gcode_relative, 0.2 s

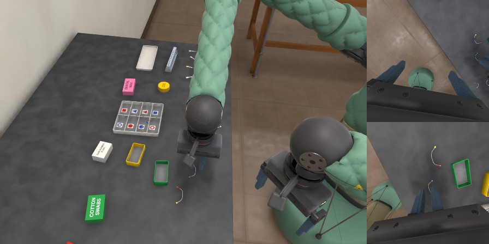R 827 -195 62, 0 0 -100, 77 -64 0, 16. L 789 45 186, 0 0 -100, 0 -100 0, 110. Camera 1123 148 721, -39 -56 -73, -84 53 4

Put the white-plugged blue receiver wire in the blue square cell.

T1 G91 G1 X-2.3 Y-2.8 Z-8.4
T2 G91 G1 X0.0 Y-0.2 Z0.0
